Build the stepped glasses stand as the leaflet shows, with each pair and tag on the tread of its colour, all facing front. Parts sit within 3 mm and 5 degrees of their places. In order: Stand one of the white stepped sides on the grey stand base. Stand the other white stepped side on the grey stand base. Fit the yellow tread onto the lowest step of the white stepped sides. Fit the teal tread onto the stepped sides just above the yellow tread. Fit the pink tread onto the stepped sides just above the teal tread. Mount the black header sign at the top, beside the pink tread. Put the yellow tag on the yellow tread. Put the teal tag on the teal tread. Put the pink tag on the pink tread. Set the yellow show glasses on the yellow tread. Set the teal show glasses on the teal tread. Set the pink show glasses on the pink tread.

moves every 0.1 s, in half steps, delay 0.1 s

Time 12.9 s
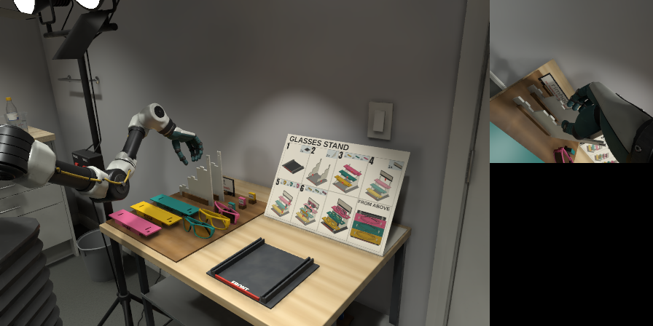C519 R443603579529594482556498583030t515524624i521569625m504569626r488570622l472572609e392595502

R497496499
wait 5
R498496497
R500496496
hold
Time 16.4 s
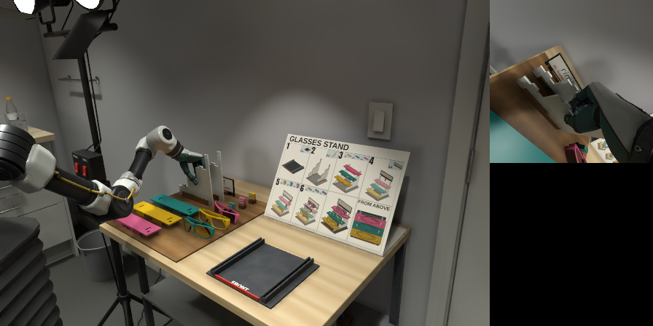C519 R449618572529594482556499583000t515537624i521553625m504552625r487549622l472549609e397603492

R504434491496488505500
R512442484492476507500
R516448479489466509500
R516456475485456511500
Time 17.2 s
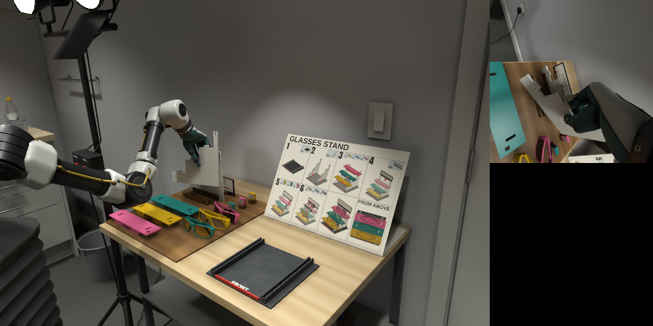C519 R453600565529594483507516598000t515537624i521554626m504551625r488548622l472549609e415593489

R497462474494454501500
R497470479497464502500
R497478483497474502500
R497486490498486501500
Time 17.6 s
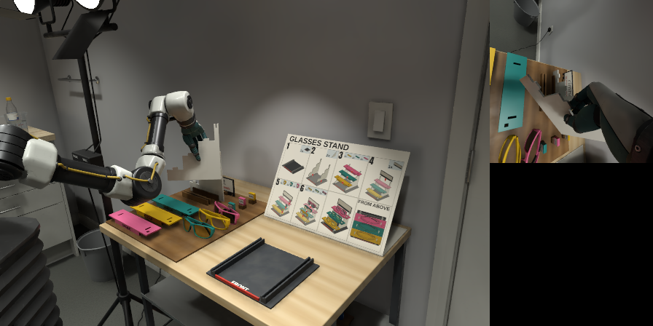C519 R453594561531594487481519596000t515537624i521554626m504551625r488548622l472549609e422589485

hold
hold
Rt499514496r500498499
hold
B498500496
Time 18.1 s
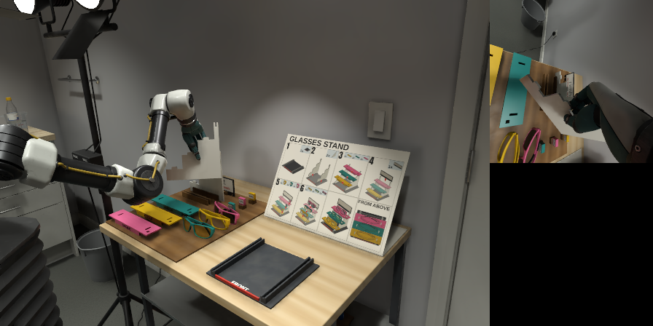C519 R453594561532594488479519596000t515537624i521554626m504551625r487548622l472549609e422589485

B493499484
B487498467
B481497451
B476496441
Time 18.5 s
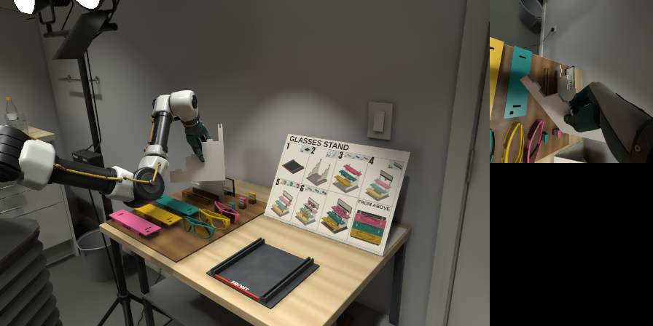C519 R462594548531594486486520597000t515538625i521554626m504551625r487548622l472549609e427589470

B473496435
B473497436
B475497439
B480497449
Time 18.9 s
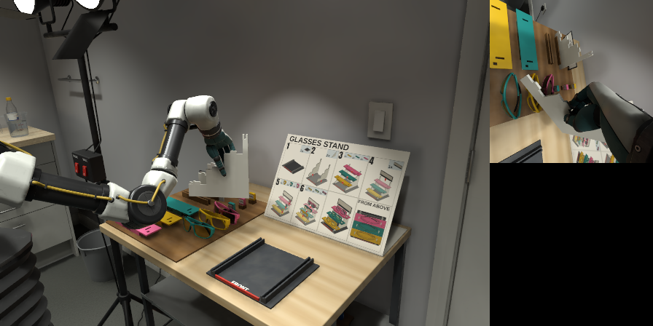C519 R483594506527594480505519598000t515538625i521554626m504551625r487548622l472549609e433589437

B486498464
B492499480
hold
R499498504
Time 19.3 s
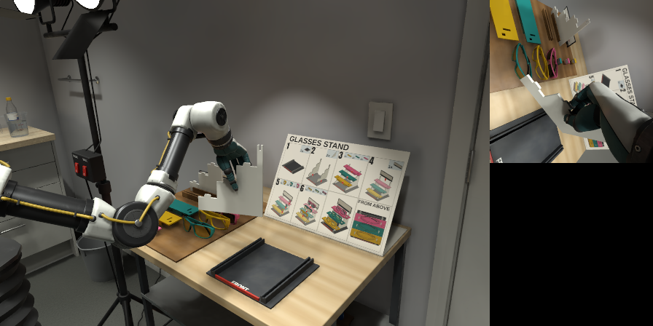C519 R489593485525594478514519597000t515538625i521554626m504551625r487548622l472549609e433589426

hold
hold
hold
hold
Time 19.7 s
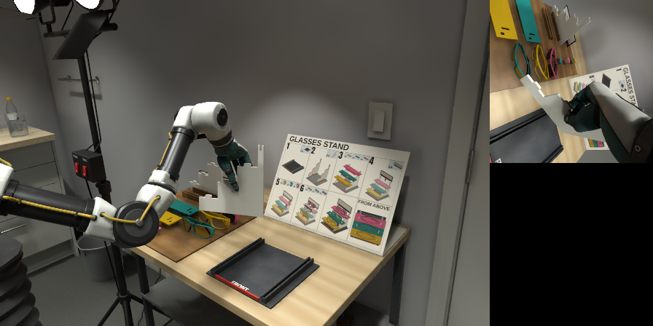C519 R489594487525594478514519597000t515538625i521554626m504551625r487548622l472549609e434589426

hold
Rt499514495
hold
hold
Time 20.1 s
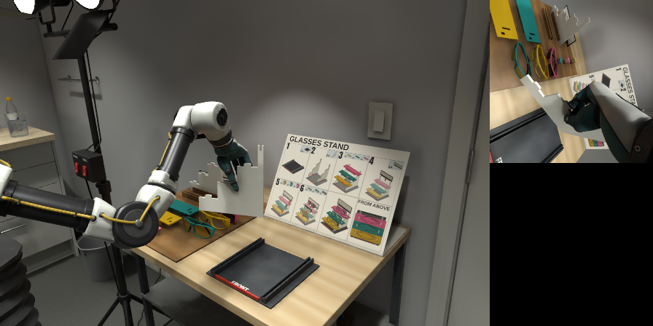C519 R489594486525594478514519597000t515538625i521554626m504551625r487548622l472549609e434589426

hold
R498500496499492502500
R499508492496482502500
R502518488495470503500
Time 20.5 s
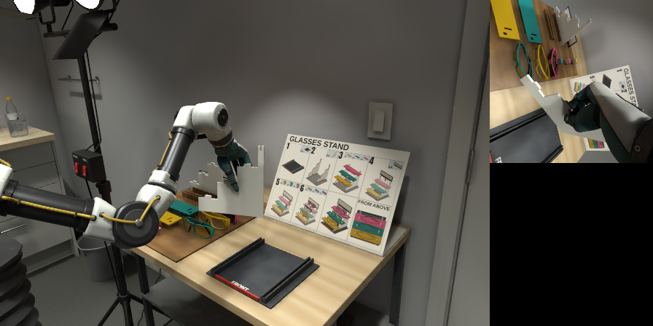C519 R489595486526594478508521598000t515538625i521554626m504551625r487548622l472549609e434588425

R503524484493460505500
R503526481495452506500
R502528478496446505500
R501526477501444506500
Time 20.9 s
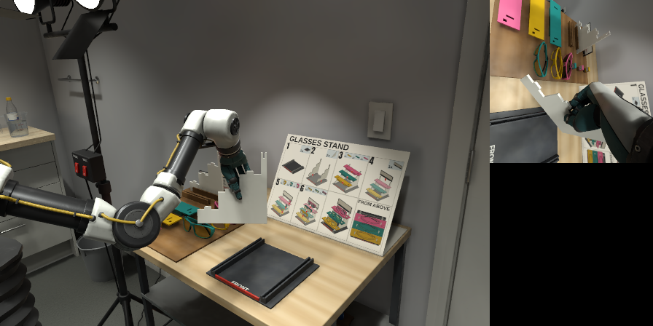C519 R491601483529594483476524594000t515538625i521554626m504551625r487548622l472549609e437587420

R499524479503446505500
R499522479508446506500
R498522480513446506500
R498518480516448506500t498514494i500491496m501498499
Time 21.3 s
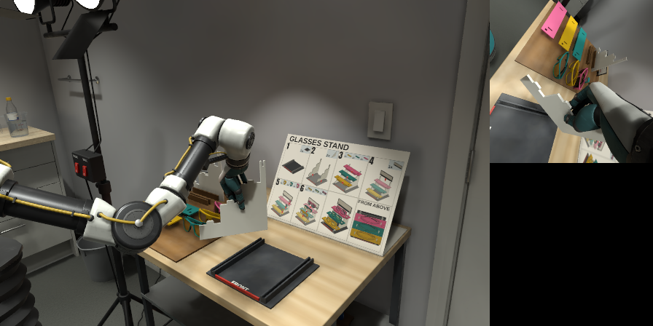C519 R491607479528596499442518579000t515538625i521554626m504551625r487548622l472549609e440584413

R498516480520450504500
R496516483522454502500
R496516483523460501500
R496518489520470501500
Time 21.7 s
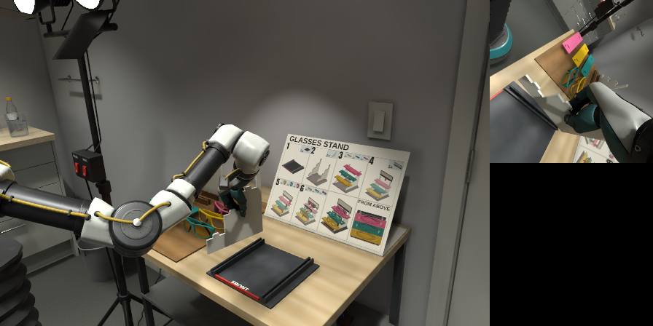C519 R491611477523595522419506558000t515537624i521554625m504552625r487549622l472549609e441582407

R496518492514480502500
R495510496507490501500
R497502497
hold
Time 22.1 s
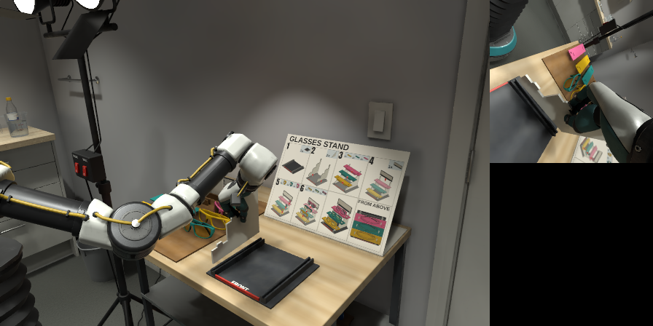C519 R491614476520593530414502550000t515537624i521554625m504552625r487549622l472549609e442582406

hold
hold
R498504499500504497500
R501512498501508496500
R503514497501506496500
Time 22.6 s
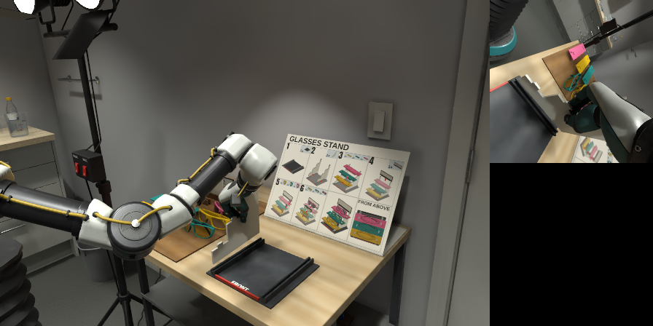C519 R491615476521593529415503552000t515537624i521554625m504552625r487549622l472549609e441582405

R500512497500504497500
R498512499
R497510500
R496506499
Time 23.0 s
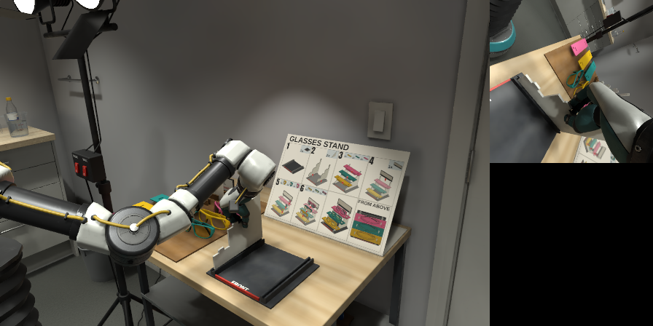C519 R492619476523593529416504554000t515537624i521554625m504552625r487549622l472549609e441584404

hold
hold
R497494497
hold
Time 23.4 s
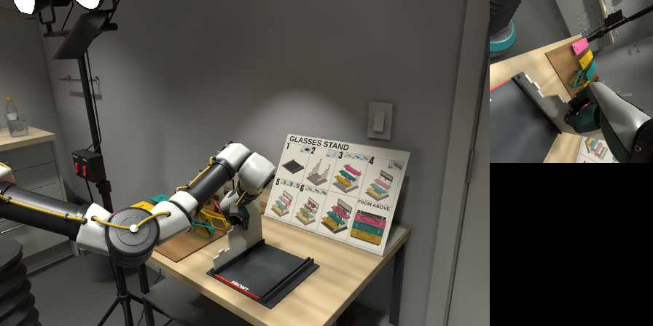C519 R492620476524593529416505554000t515537624i521554625m504552625r487549622l472549609e441584404

R495494496501500498500
R492496494503500500500
R492500494
R497504497499500502500
R499508502496500505500
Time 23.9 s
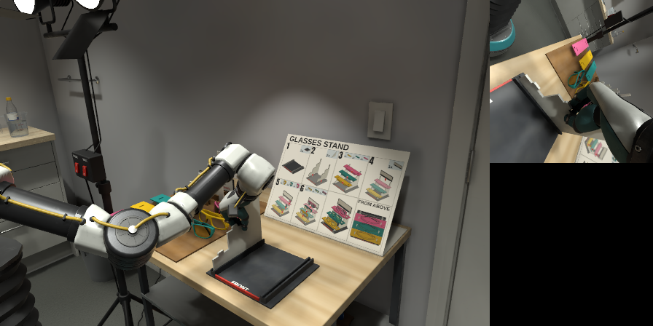C519 R491620475524593530416504554000t515537624i521554625m504552625r487549622l472549609e441584402

R500510503496500505500
R499508502497500503500
R497502500
hold
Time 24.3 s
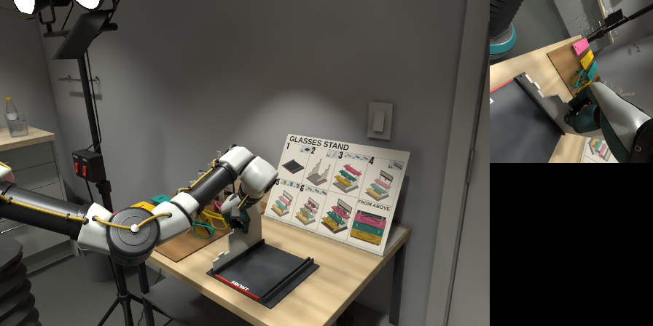C519 R492623476521594528416503554000t515537624i521554625m504552625r487549622l472549609e440584406

hold
Rt500514495i499492497r501496498
Rt500511496i499494498m500498499r501497499
Rt500504499i500498499m500499500r500499500
Rt500499500i500501500m500501500r500501500l500501500
Rt500497500i500503500m500503500r500504500l500504500
Rt500495500i500505500m500506500r500505500l500505500
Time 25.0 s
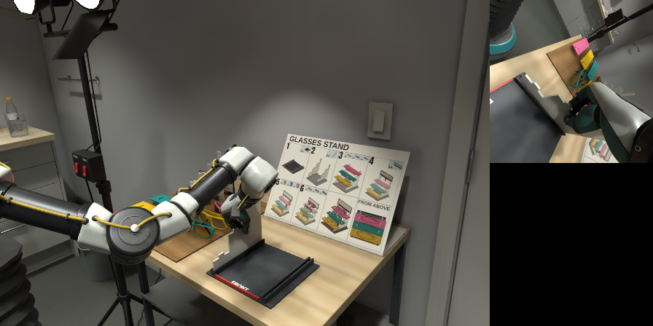C519 R492623476521594527416503554004t515535624i521555625m504553625r487550622l472551609e440585407

Rt500490500i500511500m500511500r500515500l500516500
Rt500494500i500509500m500511500r500514500
Ri500505500m500507500r500510499l500509500
Rl500504500
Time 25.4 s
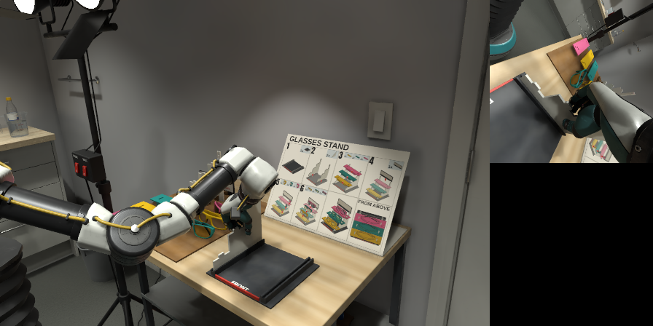C519 R492623476521594528416503554022t514528624i521565625m504565625r487565622l472566609e440585407

hold
R497492497
R494474492
R489452485
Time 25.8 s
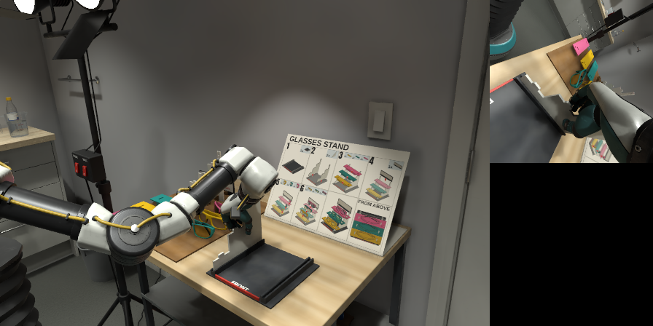C519 R491621476521594528416503554023t515528624i521565625m504565625r487566621l472568609e440584406

R482430477
R478420476497502500500t500497500i500504500m500504500r501504500l500504500
R482430485494508501500
R485446496490516499500r500503500
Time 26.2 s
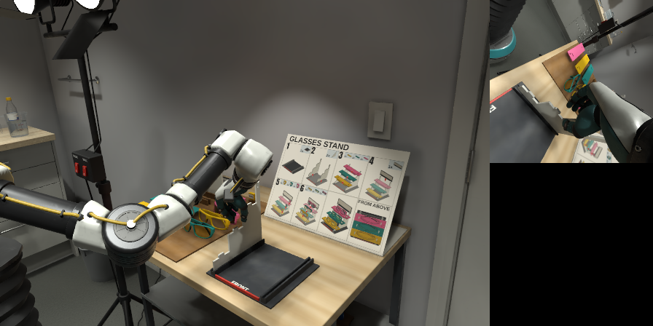C519 R488608472522594525417504556028t514526624i521568625m504568625r488569621l472571609e443578397

R492458506486528498500
R494460513483540499500
R496462520483548499500
R496458523487552497500
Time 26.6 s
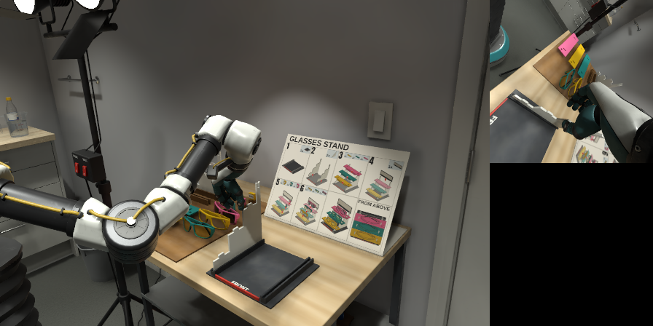C519 R488600474527596508434512574029t514525624i521569625m504569625r487570621l472571609e443579400

R496456523490552497500
R496454523494552498500
R495456522500550497500
R495460519503544497500
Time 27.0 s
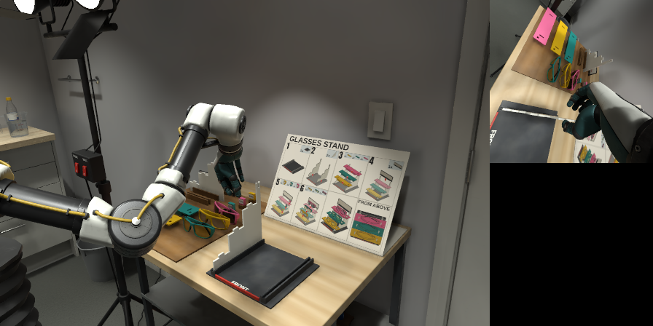C519 R488592478529596494464517592029t514525624i521569625m504569625r487570621l472571609e442581408

R497466513503534497500
R497474510501524498500
R496484505501514498500
hold
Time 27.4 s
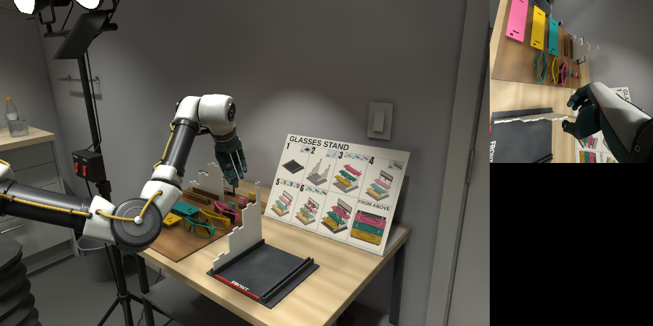C519 R488587480528595490482516597029t514525624i521569625m504569625r487570621l472571609e441582412

R497496497500500500500
hold
hold
B501500503
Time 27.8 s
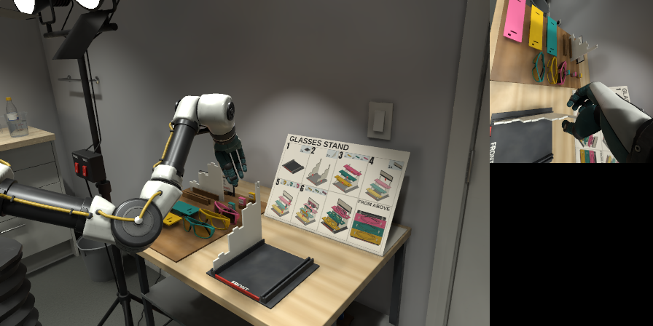C519 R488587480528595490482516597029t514525624i521569625m504569625r487570621l472571609e441582412

B503501513
B507501528
B510502542
B513503553
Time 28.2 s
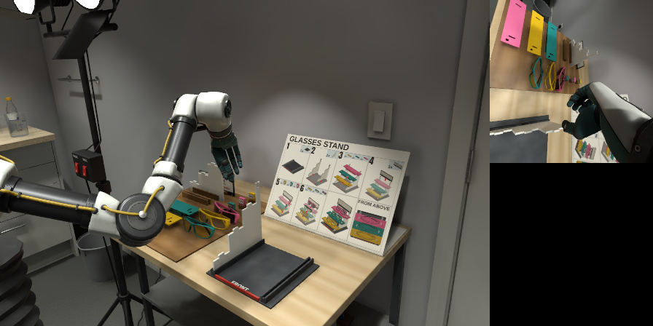C519 R482587495529595492475515596030t514525624i521569625m504569625r487570621l472571609e441582424

B516503563
B518503569
B518504572
B517504571
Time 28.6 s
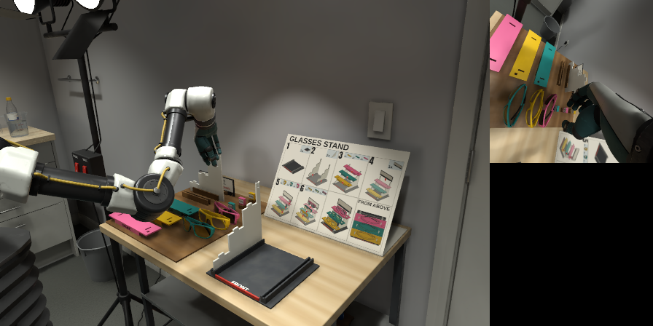C519 R463587534530596498456516588030t514525624i521569625m504569625r487570621l472571609e437582456

B516504567
B515503561
B513502552
B510502540
